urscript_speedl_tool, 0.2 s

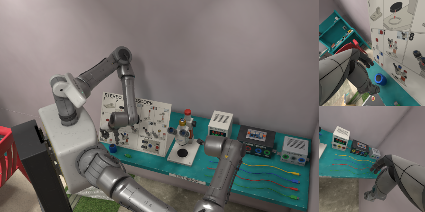R 221 1073 919, -1 100 0, 78 1 63, 69, tips 12 8 134, 26 94 136, 7 94 135, -11 44 71. L -348 1266 1319, 1 100 0, 80 -1 -60, 68, tips 12 -9 134, 25 -93 136, 7 -93 136, -11 -43 71. Base. Camera 1362, -4 62 78, 100 7 0

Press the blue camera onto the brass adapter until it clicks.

speedl(in_tool([0.000, 0.000, 0.000, 0.00, 0.00, 0.00]), a=5) # right
rq_move(84) # right
set_thumb([0.000, 0.000, 0.000]) # right
set_index([0.000, 0.000, 0.000]) # right
set_middle([0.000, 0.000, 0.000]) # right
set_ring([0.000, 0.000, 0.000]) # right
speedl(in_tool([-0.013, -0.021, 0.078, -0.01, -0.01, -0.05]), a=5) # left
rq_move(87) # left
set_thumb([0.000, 0.000, 0.000]) # left
set_index([0.000, 0.000, 0.000]) # left
set_middle([0.000, 0.000, 0.000]) # left
set_ring([0.000, 0.000, 0.000]) # left
set_base([0.000, 0.000, 0.00])
